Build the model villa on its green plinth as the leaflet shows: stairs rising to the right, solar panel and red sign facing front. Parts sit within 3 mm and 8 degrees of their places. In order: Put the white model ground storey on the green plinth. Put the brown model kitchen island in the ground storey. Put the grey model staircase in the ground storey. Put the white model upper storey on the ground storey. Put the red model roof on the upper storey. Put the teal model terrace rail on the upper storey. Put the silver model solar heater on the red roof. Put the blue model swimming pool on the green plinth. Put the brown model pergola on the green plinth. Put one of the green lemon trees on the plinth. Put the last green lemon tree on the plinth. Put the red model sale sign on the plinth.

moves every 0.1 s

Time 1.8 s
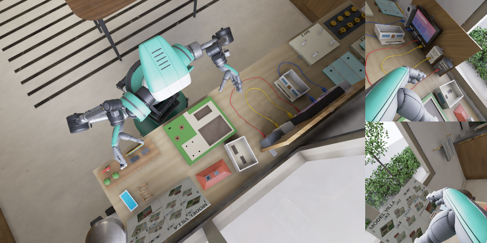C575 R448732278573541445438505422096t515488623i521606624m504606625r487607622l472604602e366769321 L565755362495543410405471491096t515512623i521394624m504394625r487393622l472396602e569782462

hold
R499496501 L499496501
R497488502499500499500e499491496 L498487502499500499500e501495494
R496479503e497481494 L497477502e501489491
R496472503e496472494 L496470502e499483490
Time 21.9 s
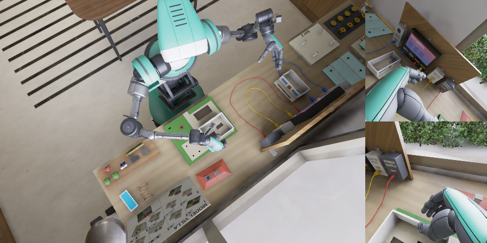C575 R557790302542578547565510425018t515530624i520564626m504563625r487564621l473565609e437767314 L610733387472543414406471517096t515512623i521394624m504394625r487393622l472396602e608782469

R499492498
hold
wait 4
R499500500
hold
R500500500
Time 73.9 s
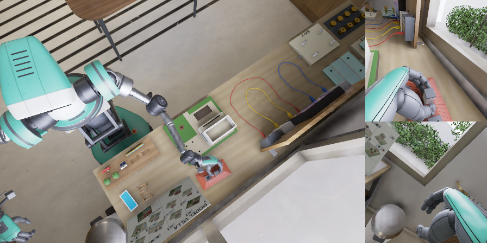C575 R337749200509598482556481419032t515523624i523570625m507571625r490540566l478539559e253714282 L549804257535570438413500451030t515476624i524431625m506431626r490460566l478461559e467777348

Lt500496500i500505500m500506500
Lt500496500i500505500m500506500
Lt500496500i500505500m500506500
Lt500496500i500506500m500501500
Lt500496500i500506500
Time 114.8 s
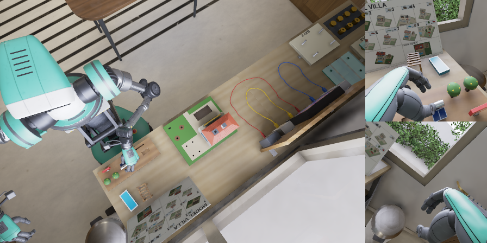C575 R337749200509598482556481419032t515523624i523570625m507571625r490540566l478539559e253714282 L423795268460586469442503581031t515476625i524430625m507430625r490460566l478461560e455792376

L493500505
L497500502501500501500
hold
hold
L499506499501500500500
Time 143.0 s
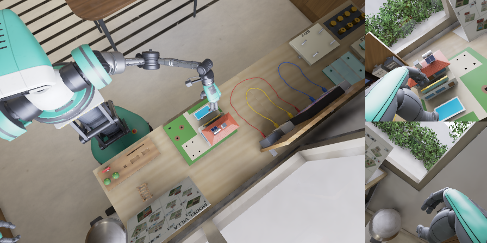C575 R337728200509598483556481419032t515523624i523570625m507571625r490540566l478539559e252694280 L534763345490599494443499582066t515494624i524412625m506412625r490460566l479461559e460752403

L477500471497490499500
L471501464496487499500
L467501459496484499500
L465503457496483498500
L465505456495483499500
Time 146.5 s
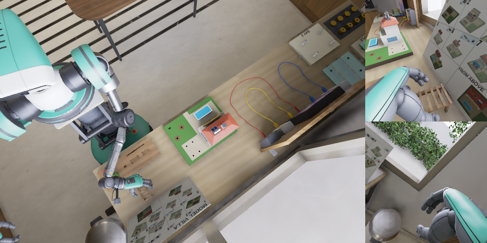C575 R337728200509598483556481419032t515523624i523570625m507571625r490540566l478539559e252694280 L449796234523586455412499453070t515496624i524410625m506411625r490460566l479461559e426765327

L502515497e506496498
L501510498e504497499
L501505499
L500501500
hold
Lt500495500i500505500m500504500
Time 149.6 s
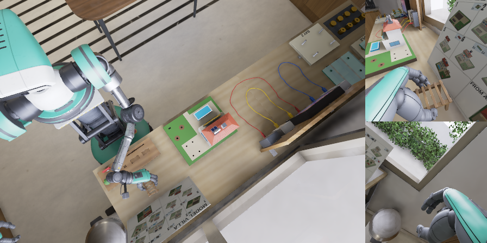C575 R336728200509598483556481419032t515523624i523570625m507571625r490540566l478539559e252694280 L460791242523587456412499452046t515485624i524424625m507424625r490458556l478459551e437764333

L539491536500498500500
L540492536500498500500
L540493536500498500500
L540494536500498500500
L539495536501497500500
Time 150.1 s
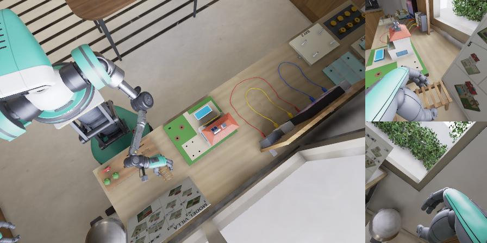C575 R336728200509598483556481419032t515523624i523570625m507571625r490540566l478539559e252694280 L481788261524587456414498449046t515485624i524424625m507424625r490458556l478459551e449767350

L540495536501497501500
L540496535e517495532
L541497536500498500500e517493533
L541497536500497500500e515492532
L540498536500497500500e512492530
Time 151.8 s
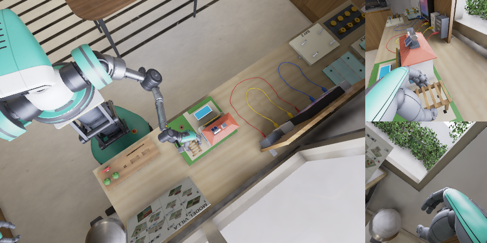C575 R337728200509598483556481419032t515523624i523570625m507571625r490540566l478539559e252694280 L518791293526587459418498443046t515485624i524424625m507424625r490458556l478459551e460762379

L499503500502500502500
L500503500502500503500
L500503500502500502500
L500502500
L500503500
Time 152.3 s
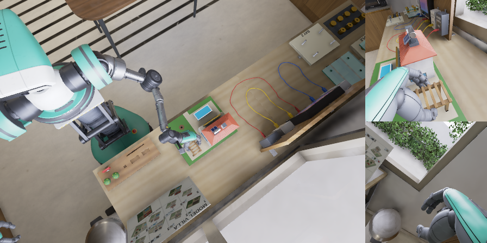C575 R337728200509598483556481419032t515523624i523570625m507571625r490540566l478539559e252694280 L517793293523589462418497443046t515485624i524424625m507424625r490458556l478459551e460762378

L500503500
L500503500
L499503500
L500503500
L500503500
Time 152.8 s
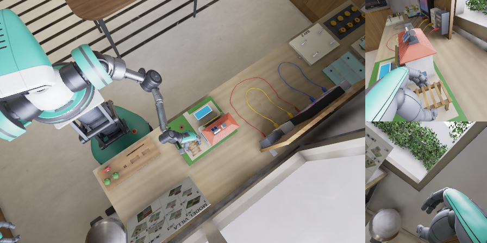C575 R337728200509598483556481419032t515523624i523570625m507571625r490540566l478539559e252694280 L517794293523589462418497443046t515485624i524424625m507424625r490458556l478459551e460762378

L500503500
L499504500
L500503500
hold
hold
Lt500485498i500507499m499507499r500499500l500499500
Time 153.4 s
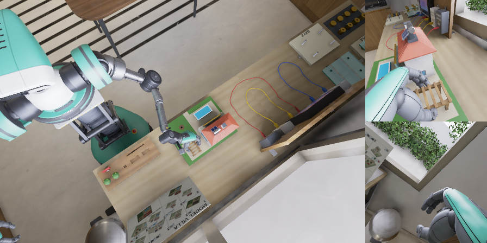C575 R337728200509598483556481419032t515523624i523570625m507571625r490540566l478539559e252694280 L517796293523589462418497443046t515485624i524424625m506424625r490458556l478458551e460762378

Lt500494500i500503500m500503500
Lt500501500i500499500m500499500r500501500l500501500
Lt500501500r500501500l500501500
Lt500501500i500498500m500498500
Lt500502500i500498500m500498500
Lt500504500i500495500m500495500
Lt500504500i500494500m500494500r500501502l501502502
Lm500495500r500501506l501501505
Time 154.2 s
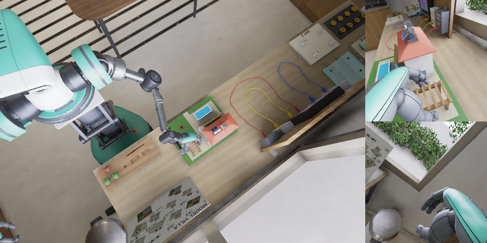C575 R337728200509598483556481419032t515523624i523570625m507571625r490540566l478539559e252694280 L518796293523589462418497443059t515491625i524417626m507417625r490459558l478460552e460763378

Lt500501500r500501505
Ll501500503
L499496501r500500502l500500502
L499492502r500500502
L498486503r500500502l500500502
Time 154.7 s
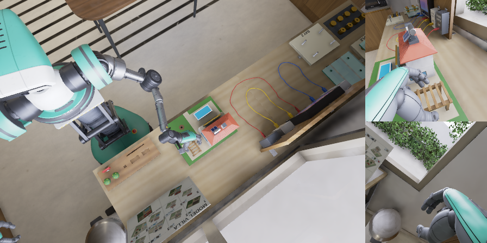C575 R337728200509598483556481419032t515523624i523570625m507571625r490540566l478539559e252694280 L517794293523589462418497443061t515492625i524416626m507416625r490460563l478461557e460762378

L498481504r500500502
L498480504r500500502l501500502
L498483504r500500502
L499490502
hold
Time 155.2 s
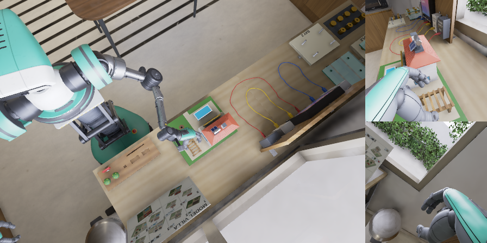C575 R337728200509598483556481419032t515523624i523570625m507571625r490540566l478539559e252694280 L516786295523589462418497443061t515492625i524416626m507415625r490460566l479461560e461761379

hold
L500500500
L499499500t500499500i500501500m500502500
L496496498500502501500t500495500i500505500m500505500
L491493495499506502500
L486489491499510503500t500496500
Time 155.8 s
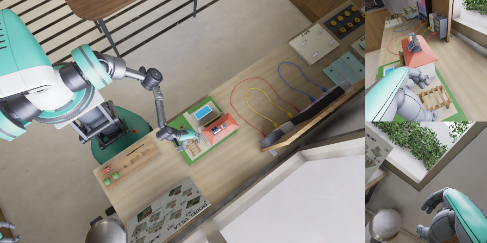C575 R337728200509598483556481419032t515523624i523570625m507571625r490540566l478539559e252694280 L514784293520589460415495448052t515488625i524420626m507420625r490460566l479461560e461761380

L480487489499514504500t500498500m500502500e504495506
L476486487499517504500t500500499m500501500e504494507
L475487487498518505500t500498500i500502500m500502500e503495508
L474489487497518505500t500499500i500501500m500499500
L473491488497519505500m500499500
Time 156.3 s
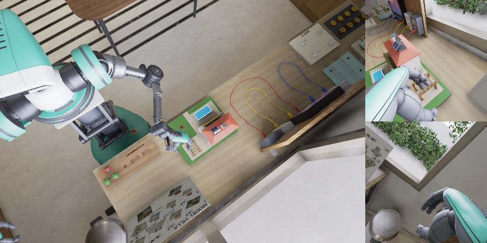C575 R337728200509598483556481419032t515523624i523570625m507571625r490540566l478539559e252694280 L500778287500589454404487475049t515486624i524422626m507421625r490460566l479461560e463758383

L473493489497519505500i500499500
L473494489497519505500
L472497488496518505500
L470499488495518505500
L469501488495518505500
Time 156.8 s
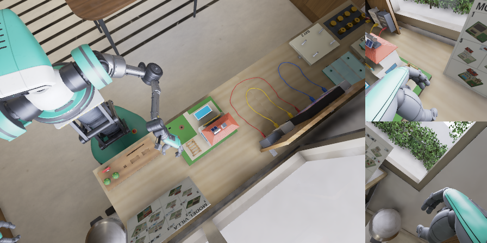C575 R337728200509598483556481419032t515523624i523570625m507571625r490540566l478539559e252694280 L485776281477585452403479509050t515486624i524421626m507420625r490460566l479461560e462759386

L469502488495519505500
L468503487495519505500
L467505486495518505500
L466506486494518505500
L466508485494518505500e496504500
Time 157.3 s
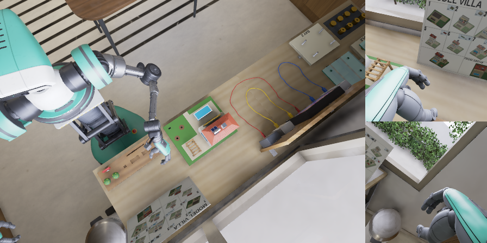C575 R337728200509598483556481419032t515523624i523570625m507571625r490540566l478539559e252694280 L467778274455578456413473542050t515486624i524421626m507420625r490460566l479461560e459761387

L466508485493518505500
L466508484493517504500
L466509485492517504500
L467509484492517504500
L468509485492517505500
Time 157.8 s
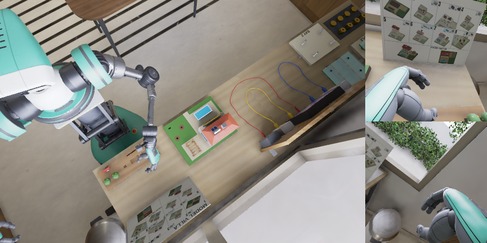C575 R337728200509598483556481419032t515523624i523570625m507571625r490540566l478539559e252694280 L449783266437569464433475569050t515486624i524421626m507420625r490460566l479461560e456765385

L469508485492517504500
L470508486491517504500
L471508486491517504500
L472508487491517504500
L473507488491516504500
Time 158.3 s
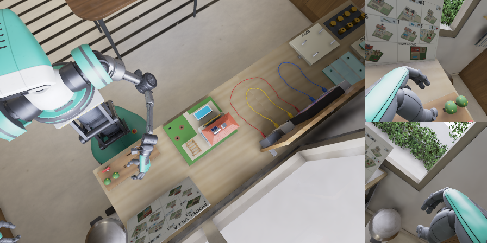C575 R337728200509598483556481419032t515523624i523570625m507571625r490540566l478539559e252694280 L433786260423559476459483590050t515486624i524421626m507420625r490460566l479461560e453769378

L473507490490516504500
L473506490490516504500
L475506492490515503500
L478505493491513503500
L483505496493510502500
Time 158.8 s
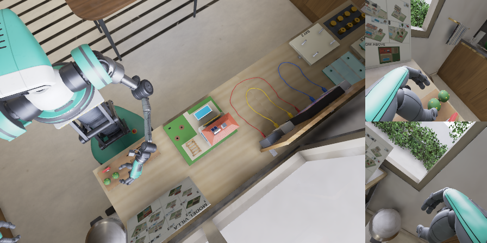C575 R337728200509598483556481419032t515523624i523570625m507571625r490540566l478539559e252694280 L420789256415550488485497599050t515486624i524421626m507420625r490460566l479461560e447773370

L487503497495507502500
L493501499497504501500
hold
L500500500
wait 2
L496507500
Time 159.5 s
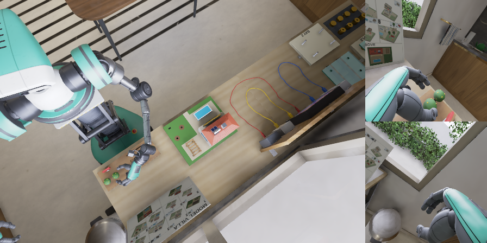C575 R337728200509598483556481419032t515523624i523570625m507571625r490540566l478539559e252694280 L417790255413549490489501599050t515486624i524421626m507420625r490460566l479461560e445774367

L492515500500501499500
L488522499
L487524499
L488522499
L490517499
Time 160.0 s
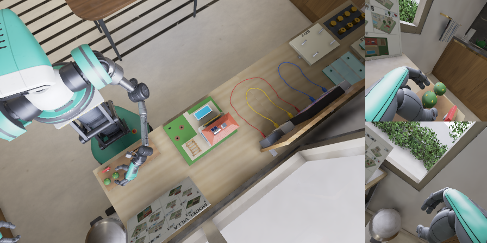C575 R337728200509598483556481419032t515523624i523570625m507571625r490540566l478539559e252694280 L412800255414550491490501600050t515486624i524421626m507420625r490460566l479461560e441776367

L495509499
L498503500
hold
Lt500498500i500502500m500502500
L500500500t500495500i500505500m500505500
Li500505500m500505500
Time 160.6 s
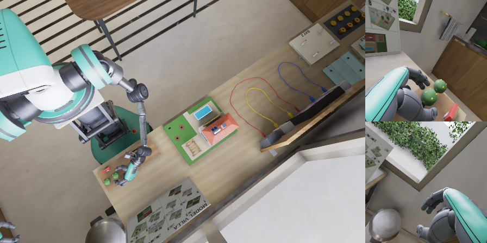C575 R337728200509598483556481419032t515523624i523570625m507571625r490540566l478539559e252694280 L410802255414550491490501600046t515484624i524423626m507423625r490460566l479461560e440777367

Lt500495500i500506500m500505500
Lt500496500i500506500m500505500
Lt500496500i500506500m500505500
Lt500496500i500506500m500505500
Lt500496500i500506500m500505500
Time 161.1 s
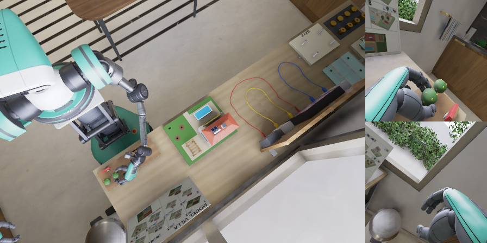C575 R337728200509598483556481419032t515523624i523570625m507571625r490540566l478539559e252694280 L410802255414550491490501600032t515478625i524431626m507430626r490460566l479461560e440777367

Lt500501500i500501500m500503500
Lt500494499i499503499m500502499
Lt501488497i499505498m499504498r500500497l500500498
Lt501483496i499507498m499505498
Lm500506498r500500497l501500497
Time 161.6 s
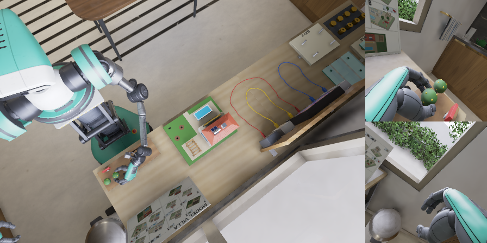C575 R337728200509598483556481419032t515523624i523570625m507571625r490540566l478539559e252694280 L410802255414550491490501600029t515477624i524433625m506432625r490460564l479461558e440777367

Li499508498m500507498r500500497
Lr500500497l501499498
Lr500500497l500500498
hold
L500499500t502485497r500499497l500500498
